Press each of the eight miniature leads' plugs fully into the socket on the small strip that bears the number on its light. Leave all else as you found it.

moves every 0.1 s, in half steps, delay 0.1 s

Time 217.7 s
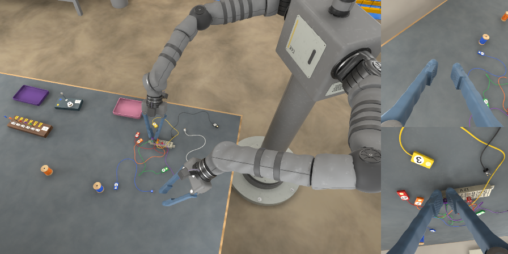C557 R456751398490589455597500478007e508668493 L476710317427564476468500595026e598639309

hold
R500500500500500500497
hold
hold
hold
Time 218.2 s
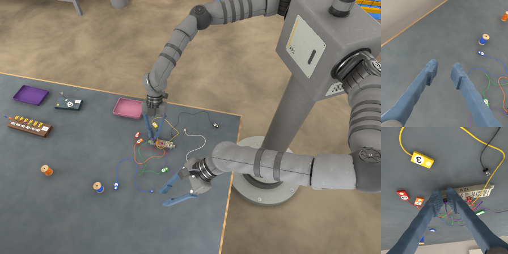C557 R456751398490589455597500478006e508668493 L476710317427564476468500595026e598639309

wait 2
R500508500
R502514499
R502516499
hold
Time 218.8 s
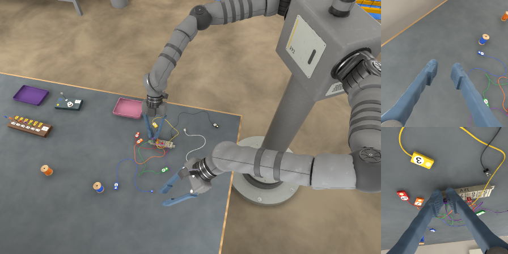C557 R456751398489589455597500477006e508669493 L476710317427564476468500595026e598639309

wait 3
R502514501
R502516501
hold
R504516499
hold
hold
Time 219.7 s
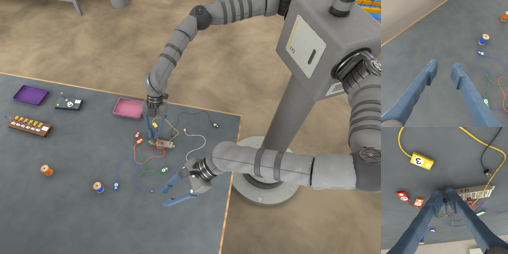C557 R456751398489588455597500477006e508669493 L476710317427564476468500595026e598639309

hold
R500500500500500500500
hold
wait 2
R500500500500500500504
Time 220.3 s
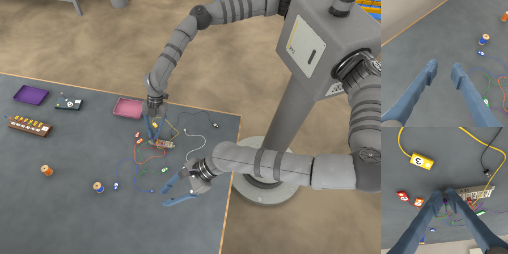C557 R456751398489588455597500477006e508669494 L476710317427564476468500595026e598639309

L500500500
hold
hold
hold
hold
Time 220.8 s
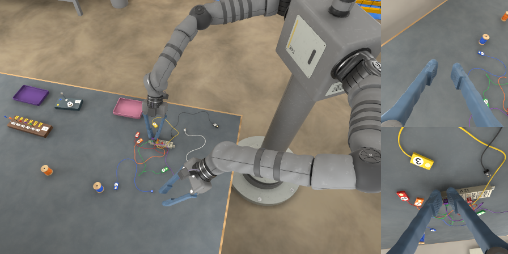C557 R456751398489588454597500477010e508669494 L476710317427564476468500595026e598639309

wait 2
R499492496502500499500
R499484491
R497476482
R496478480
